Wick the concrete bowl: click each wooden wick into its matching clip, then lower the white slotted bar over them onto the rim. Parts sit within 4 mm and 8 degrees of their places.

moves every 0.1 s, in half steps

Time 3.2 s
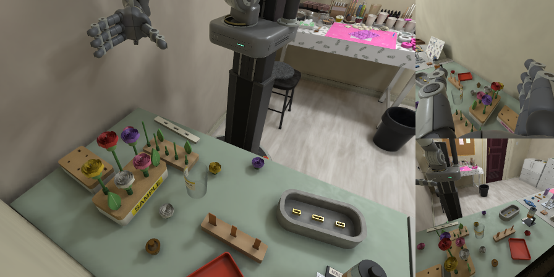C545 R446567416514507401401492486152t500408676i530590678m500590678r470590678e482475484

Rt500501500i500499500m500499500r500499500
R503502494t500509500i500491500m500491500r500491500
R505506483t500512500i500488500m500488500r500488500
R511516464503502500500t500511499i500489499m500489499r500489499
R517524445504504501500t500508499i500490499m500490499r500490499
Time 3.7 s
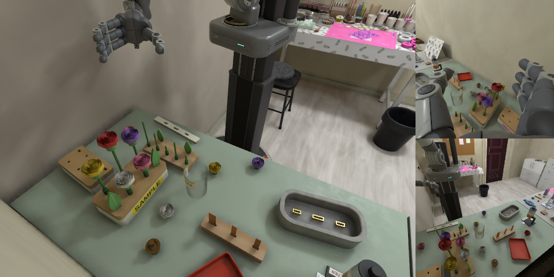C545 R447570410513508401401492486133t500420676i530577678m500577678r470577678e482475481

R523528432508508500500t500507500i500489500m500489500r500489500
R529532426517516499500t500506500i500488500m500488500r500488500
R533532425523520499500t500507500i500488500m500488500r500488500
R536532427525522499500t500507499i500488500m500488500r500488500
R535530432525524499500t500508499i500488500m500488500r500488500
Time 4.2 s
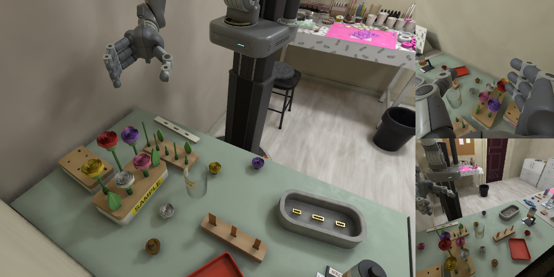C545 R456579390498525403400495500105t500430676i530559678m500559678r470559678e494473471

R534530436525524499500t500509499i500488500m500488500r500488500
R534530439525524496500t500510500i500488500m500488500r500488500
R535528440524524495500t500511500i500488500m500488500r500488500
R535528440524524495500t500511500i500488500m500488500r500488500
R535528440525524493500t500511500i500488500m500488500r500488500
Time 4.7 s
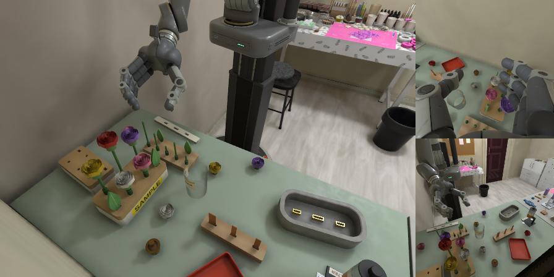C545 R464588373480546413402497521073t500444676i530540678m500540678r470540678e510469465

R535530440524524492500t500510500i500488500m500488500r500488500
R537528439524524492500t500512500i500488500m500488500r500488500
R533526446521520492500t500512500i500489500m500489500r500489500
R525518460514514494500t500512500i500495500m500495500r500495500
R520514469510512495500t500512500i500496500m500496500r500496500e548512468
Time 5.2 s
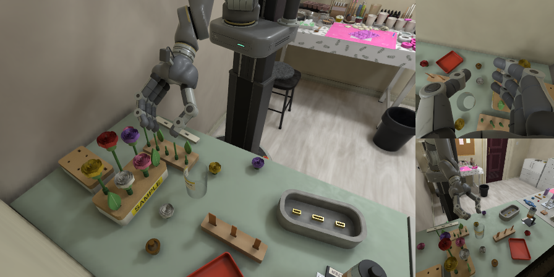C545 R472595359470562427407499537042t500460676i530526678m500526678r470526678e521470457

R518514471510510495500t500512500e565516461
R522514466511510497500t500512500e570520461
R529518456512514495500t500503499i500497499m500497499r500497499e574528457
R534522447512516492500t500501500i500499500m500499500r500499500e573534452
R544524445511514494500t500503500i500499500m500499500r500499500e567536456
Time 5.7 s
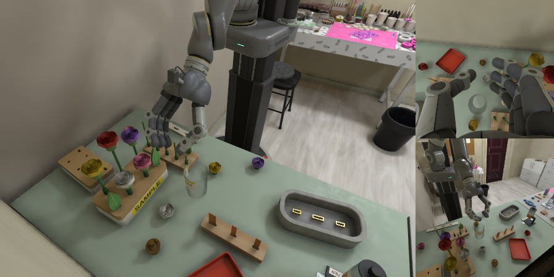C545 R480601348466571438412500548030t500470676i530523678m500523678r470523678e539477446

R553524448508508497500t500510498i500496499m500496499r500496499e563536463
R564526453t500501500i500501500m500501500r500501500
R571532457t500501500
R573538458t500499501e578552471
R573540458
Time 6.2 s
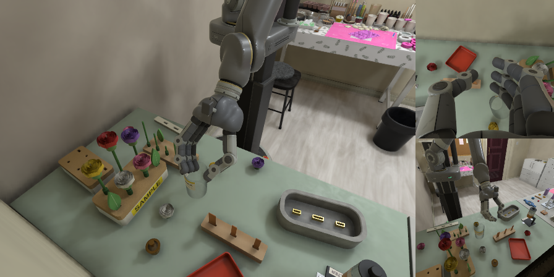C545 R499610335466573441413500550026t500474676i530524678m500524678r470524678e557488436

R573540458
R572542460
R570544461
R572544460
R570546461
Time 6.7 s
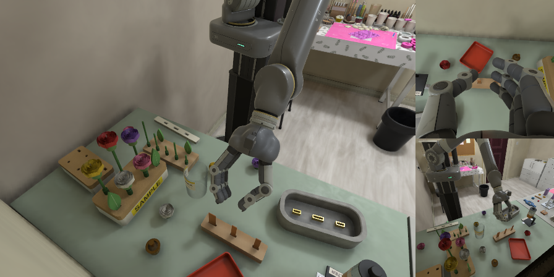C545 R519622323465573441413500550026t500474676i530524678m500524678r470524678e572503431

R569548462e532552483
R565546464e519548482
R565548461e515550481
R547538472e513540485
R523524486e510526492
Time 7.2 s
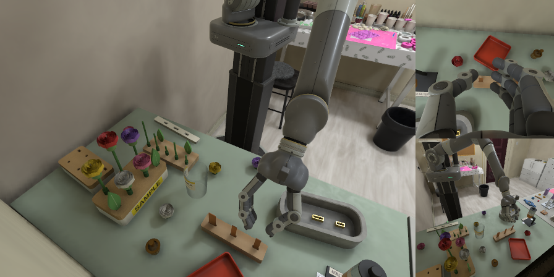C545 R534634314465573441413499550026t500474676i530524678m500524678r470524678e577516426

R510512495499500499500e506514497
Re503504500
hold
hold
hold
hold
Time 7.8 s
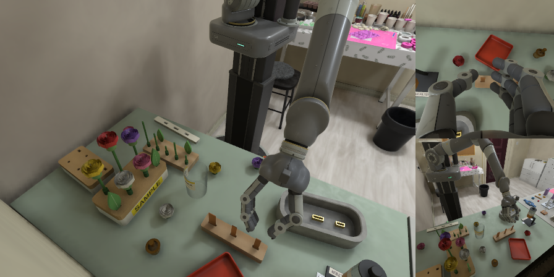C545 R535635314466573441414500550026t500474676i530524678m500524678r470524678e578518426

R501506499
R503514497501502501500t500503499i500499500m500499500r500499500
R503526494503504503500t500503500i500497500m500497500r500497500
R501536493504506504500i500499500m500499500r500499500e479524478
R500548494507506504500t500505499i500498500m500498500r500498500e478532477
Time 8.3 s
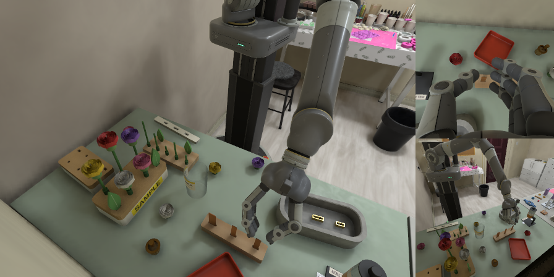C545 R536641313462574444415496553022t500477676i530522678m500522678r470522678e576522423

R501552496506504503500t500501500i500499500m500499500r500499500e489542479
R503552500t500503499i500498500m500498500r500498500e501542487
R500542500t500498500i500499500m500499500r500499500e505536491
R500530503
R500518500t500498501
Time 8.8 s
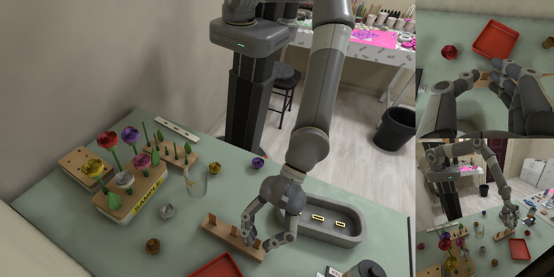C545 R536653313461575446416495554020t500477675i530521678m500521678r470521678e575531419

hold
R500502500
hold
Rt500504500i500497500m500497500r500497500
Rt500505500i500496500m500496500r500496500
Rt500505500i500496500m500496500r500496500
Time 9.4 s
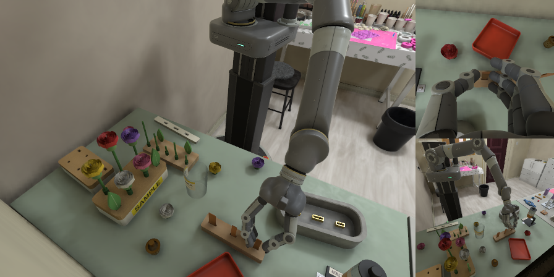C545 R536654313461575446416495554016t500479676i530519678m500519678r470519678e575533419

Rt500505500i500496500m500496500r500496500
Rt500502499i500499500m500499500r500499500
Rt500504498i500499499m500498499r500499499
Rt500505498m500497499
Ri500498500m500496499r500498500
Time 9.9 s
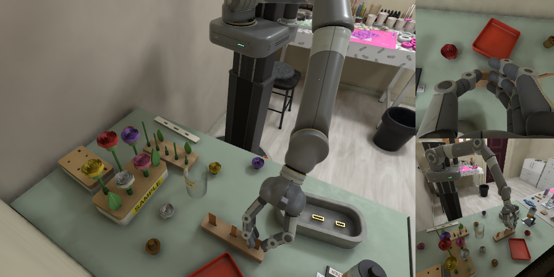C545 R536654313461575446416495554012t500483675i530515677m500518678r470515677e575533419

hold
Ri500499500m500495498r500499500
Ri500499500m500494498r500499500
hold
R500494500
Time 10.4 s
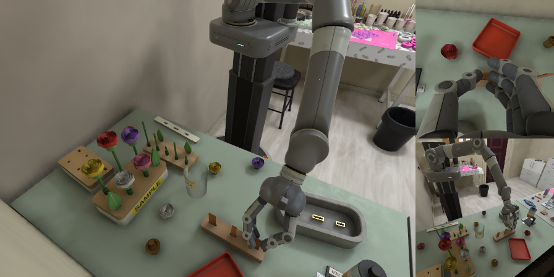C545 R536654313461575446416495554011t500483675i530514677m500518678r470514677e575533419

R500488500
R500478500
R497470500
R499462499
R503454500
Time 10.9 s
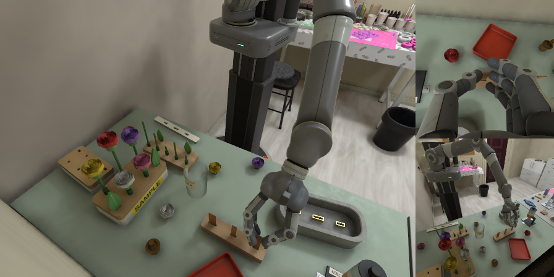C545 R536647312461574446416495554011t500483675i530514677m500518678r470514677e574527420

R519444506
R537438512500498503500
R562442518499496501500
R582452523499494501500e543466539
R592464526499492501500
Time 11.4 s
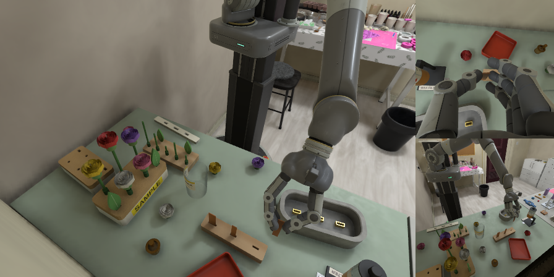C545 R549632316462574444414495551011t500483675i530514677m500518678r470514677e579514428

R595474526499492501500
R595486526497492503500
R596494528497492503500
R598502529499492501500
R598506529499492501500
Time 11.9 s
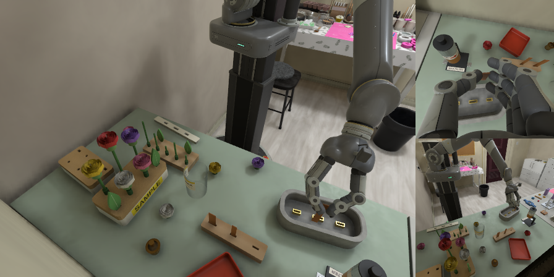C545 R576628324465572440410494544011t500483675i530514677m500518678r470514677e591512438

R596514528499492501500
R595522526497492500500
R585536523497494500500
R568544521e520536499
R543540512e508530491
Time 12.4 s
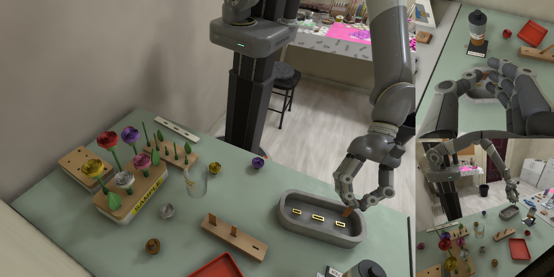C545 R600636331468571437408494539011t500483675i530514677m500518678r470514677e601519443

R516530503e505522494
R504518504
hold
hold
hold
hold
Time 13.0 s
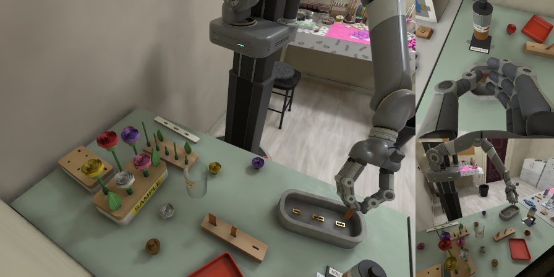C545 R602640331468571437408494539011t500483675i530514677m500518678r470514677e601522442

Rm500493498
R499504499
R498512496501502501500
R498522496503502500500
R500534497504504498500
R499532499503504500500
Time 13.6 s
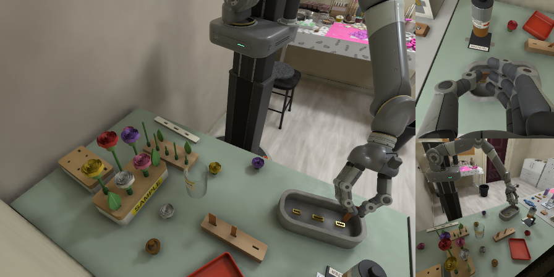C545 R602645330467572439409493541011t500483675i530514677m500517678r470514677e600526439

R499524499
R501518501
R500516503
R500514500
R500510500
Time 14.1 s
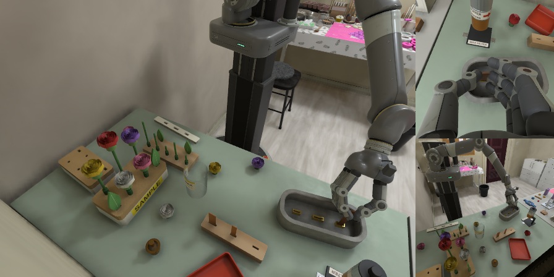C545 R602651330466572439409493541011t500483675i530514677m500517678r470514677e601531437

R500508500
hold
hold
hold
Rt500502500m500497499
Rt500499500m500499500
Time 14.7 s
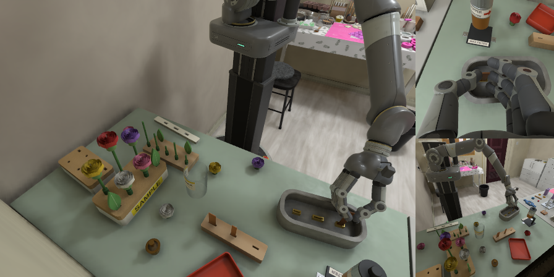C545 R602652330467572439409493541011t500483676i530514677m500517678r470514677e601532437

Rt500499500i500502500m500502500r500502500
Rt500497500i500503500m500503500r500503500
Rt500497500i500504500m500504500r500504500
hold
Rt500498500i500503501m500501500r500503501
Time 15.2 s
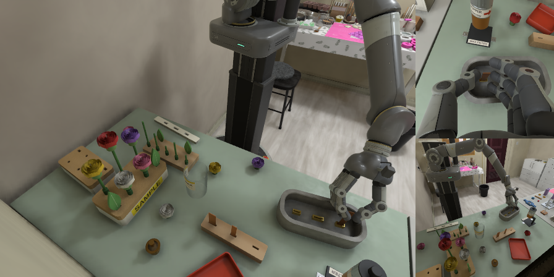C545 R602652330467572439409493541019t500479676i530517677m500522679r470517677e601532437

Rt500498500i500503501m500499500r500503501
R499490501t500496500i500505500m500501499r500505500
R499476501i500504500m500501500r500504500
R499466501
R497466503
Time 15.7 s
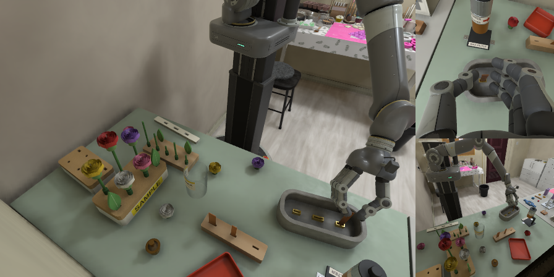C545 R602647331467572439409493541023t500476676i530522678m500522678r470522678e600528438

R493472505501498501500
R488472505
R479480508499498501500
R475492510e509486517
R478504510e511498512
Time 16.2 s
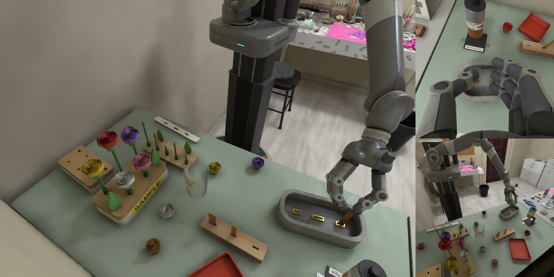C545 R598642332467572438409492540024t500475676i530522678m500522678r470522678e600521441

R489512503
R497518500
R500520500
R501522501
R501526501
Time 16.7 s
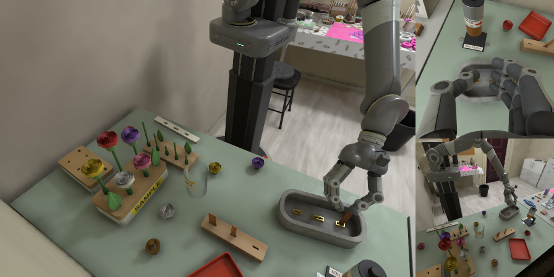C545 R597645332467571437409493540021t500478674i530522678m500522678r470522678e601524441

R500530503
Rt500496502
Rt500494503
Rt500492504
hold
R496520504t500491505
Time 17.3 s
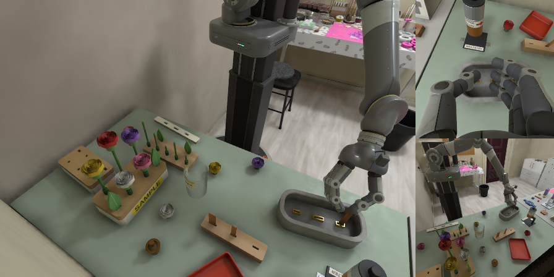C545 R597645332468571437409494540020t500479674i530522678m500522678r470522678e602525441

R496506504t500490505
R490484502t500490504
R484458499t500492503
R466440499501500501500t500493500i500506500m500506500r500506500
R435442500501502499500t500498498
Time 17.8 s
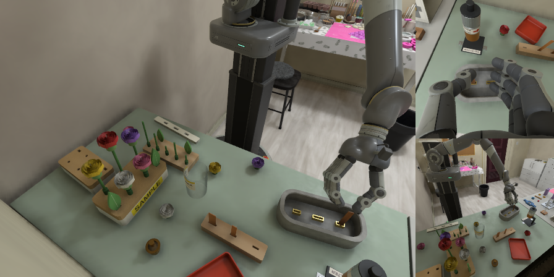C545 R593637333467571438409493540031t500469678i530523678m500523678r470523678e598516442

R408456498t500501498e469450502
R401468497503504497500t500502498e472460499
R399476498503504497500e470468494
R397480498501504496500
R395488497501506496500
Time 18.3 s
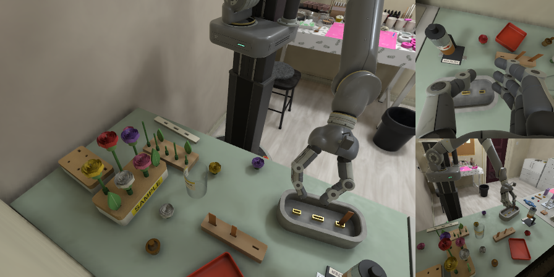C545 R566628332468573440410495542035t500470676i530528678m500528678r470528678e590505441

R395492497501506496500
R395498497501504496500
R395502497500504497500
R397508498501506499500
R398514497503506497500
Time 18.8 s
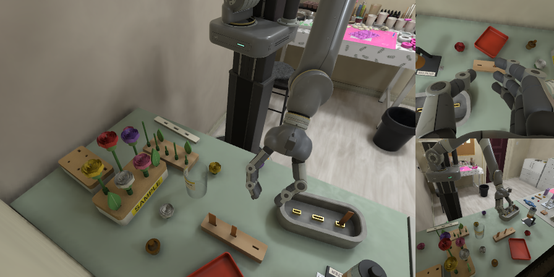C545 R537628331467575442412498547035t500470676i530528678m500528678r470528678e583505436

R396518495501504496500
R397522498500502497500e493544469
R406530499500502497500e491552465
R415540499
R435542498500502500500
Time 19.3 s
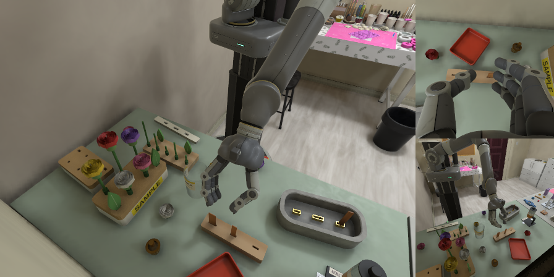C545 R510636330468577444413500549035t500470676i530528678m500528678r470528678e579517426

R467536497
R489522501
hold
hold
R499500501
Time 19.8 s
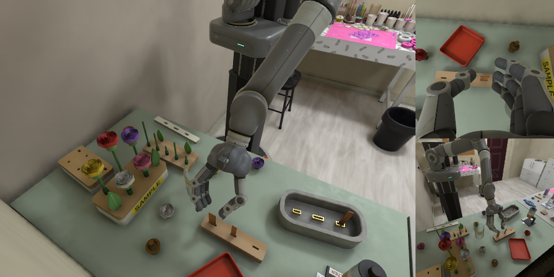C545 R506641330468577444413500550035t500470676i530528678m500528678r470528678e580524424

hold
R500504500t500501500i500499500m500498500r500499500
R501508499501502501500t500504499i500498500m500497499r500498500
R501520499504504501500t500501500i500499500m500499500r500499500
R500532497506506503500t500504499i500498499m500498499r500498499
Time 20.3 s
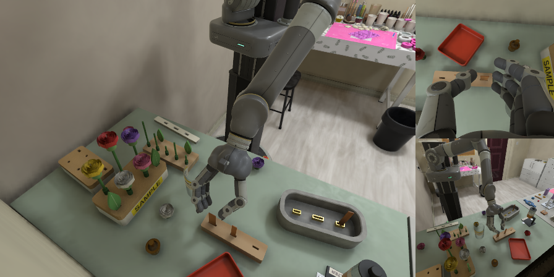C545 R506644330467577446414499551031t500472675i530527678m500527678r470527678e578525423

R500538497504504504500t500501500i500499500m500499500r500499500
R501540499503502503500t500503500i500498500m500498500r500498500
R501536501t500504499i500498500m500497500r500498500
R501524501t500500501i500500501m500499500r500500501
R500512503
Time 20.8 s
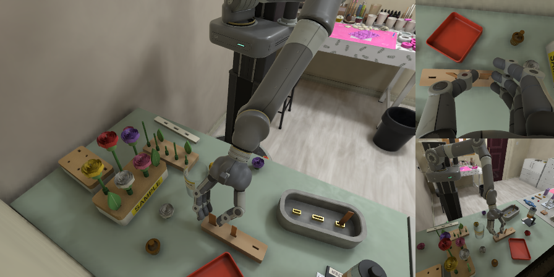C545 R506654330464578449415496553026t500475675i530525678m500524678r470525678e577531420

R500504500t500498501m500501500
hold
Ri500499499r500499499
Rt500505500i500494499m500495500r500494499
hold
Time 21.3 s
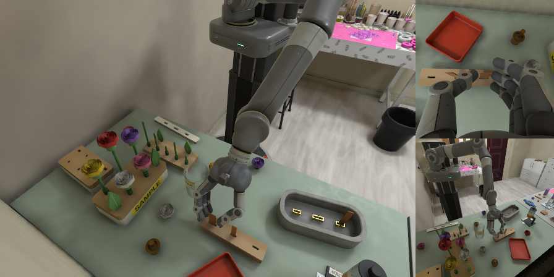C545 R506654330464578449415496553024t500475676i530523678m500523678r470523678e577532420

Rt500505500i500495500r500495500
Rt500501500i500501500m500500501r500501500
Rt500503499i500500499m500499500r500500499
Rt500505498i500499499m500497498r500499499
Rm500496498
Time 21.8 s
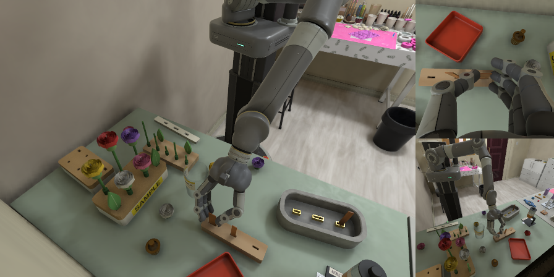C545 R506654330464578449415496553020t500479675i530520677m500522678r470520677e577532420

Ri500498500m500495498r500498500
Rm500495499
hold
hold
R500494500
R500488500
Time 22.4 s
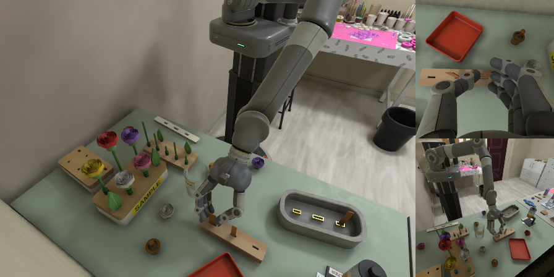C545 R506654330464578449415496553019t500479675i530519677m500522678r470519677e577532420

R500478500
R500470500
R500462500
R503454500
R514440502
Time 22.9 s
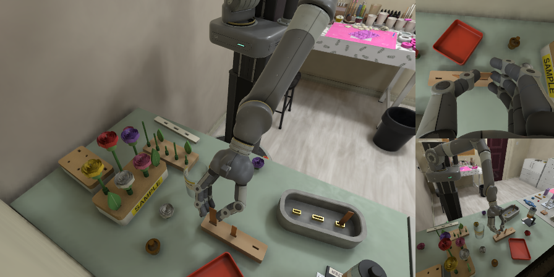C545 R506645329464578448415496553019t500479675i530519677m500522678r470519677e574522422

R534434507
R563438511500496500500
R583450513500494500500
R596466514500494500500
R600478509500494500500
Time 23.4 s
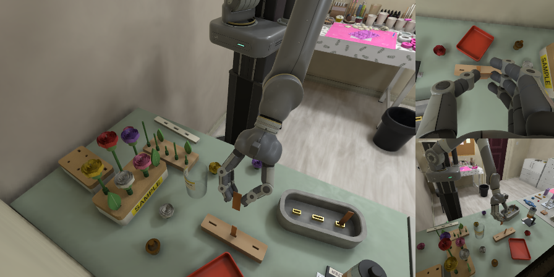C545 R524630332466577447413496549019t500479675i530519677m500522678r470519677e571502431

R602488506500494500500e518480525
R602494503500492500500e524490521
R604498505500492500500e526496518
R604500505500492500500
R604504505500492500500
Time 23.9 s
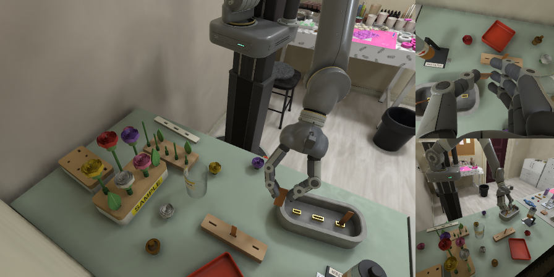C545 R553628334469577444410496543019t500479675i530519677m500522678r470519677e577499437

R602510506500494500500
R602516506499494501500
R599524506499494501500
R589534505500496500500
R574542505499496499500e540542501
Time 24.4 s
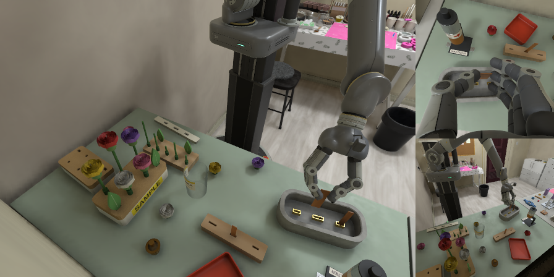C545 R581633335472577443408495539019t500479675i530519677m500522678r470519677e586506438

R545542503e536538502
R521532503e523530499
R504516501500500500500e510516498
Re503504500
hold
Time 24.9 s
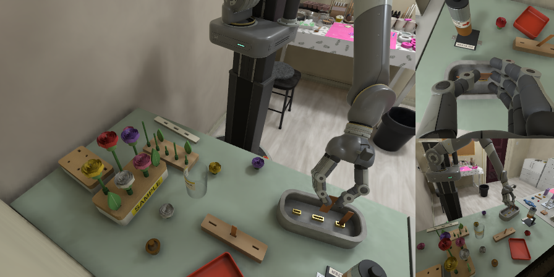C545 R587641336472577442408495538019t500479675i530519677m500522678r470519677e591512438

hold
hold
R499508499
R499518499500500503500m500494498
R500530500499500504500
R500536500499502504500
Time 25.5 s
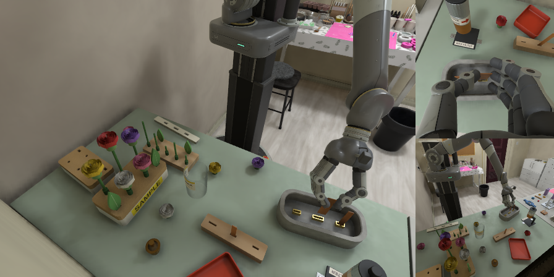C545 R587644335471576442408494538019t500479675i530519677m500521678r470519677e593516437

R500530500
R501520501499500501500
R500516503
R500514503
R499512499
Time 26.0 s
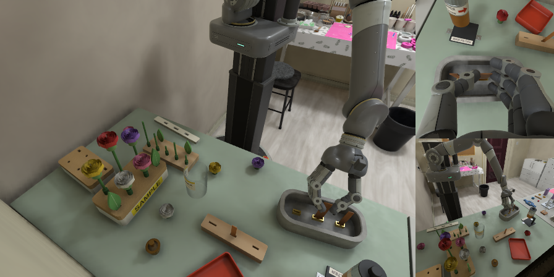C545 R587650336469575442408492539019t500479675i530519677m500521678r470519677e596522437

R499510499
R500506500
hold
R499500501
hold
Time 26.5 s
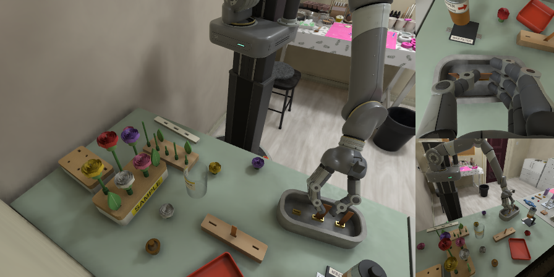C545 R587652335469575441408493538019t500479675i530519677m500521678r470519677e596523436

hold
hold
Rt500501500m500497499
Rt500501500m500499500
Rt500498500i500502500m500502500r500502500
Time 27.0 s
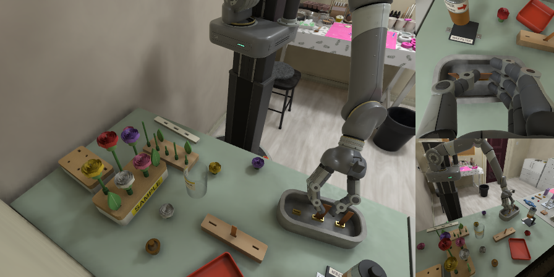C545 R587652335469575441408493538020t500479675i530519677m500522678r470519677e596523436

Rt500497500i500503500m500503500r500503500
Ri500503500
Rt500498500r500502500
Rt500498500i500502501r500502501
Rt500498500i500502501r500502501
R500492500i500502501r500502501
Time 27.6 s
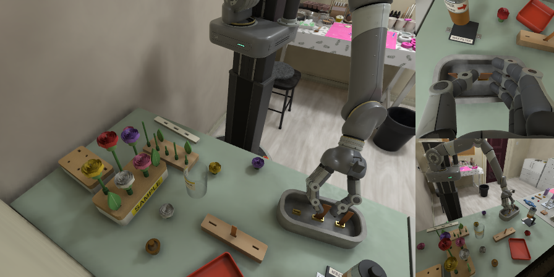C545 R587652336469575441408493538026t500475676i530523678m500524678r470523678e596523436

R500476500
R499466501t500499500i500501500
R499466501499500501500r500501500e501478511
R496472504496500502500
R490474508496500502500
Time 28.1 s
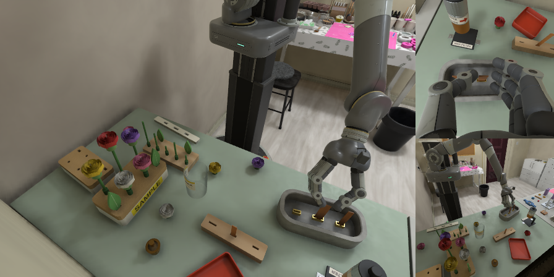C545 R587644336469574440408493538027t500474676i530524678m500525678r470524678e596517439

R482480511496500502500
R468492512494502503500
R474504511
R488512505
R496518502
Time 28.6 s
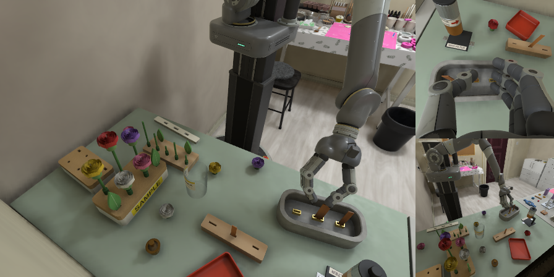C545 R581644338468572438408492539027t500474676i530524678m500525678r470524678e600517443

R500522500
R501524501
R503528503t500498501
R502532504t500497502
Rt500495503
